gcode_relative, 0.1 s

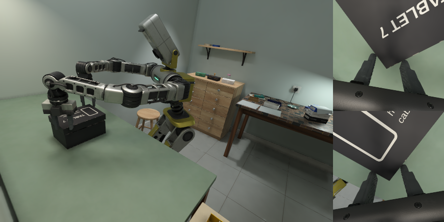R 512 7 131, -2 -3 -100, 98 -21 -2, 44. L 604 224 121, -1 -3 -100, -98 22 0, 45. Base. Camera 451 944 526, -38 -83 -41, -92 37 11

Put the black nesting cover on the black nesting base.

T1 G91 G1 X0.0 Y1.0 Z-1.6 A0.0 B0.0 C0.0 S43.0
T2 G91 G1 X0.3 Y1.3 Z-2.0 A0.0 B0.0 C0.0 S44.0
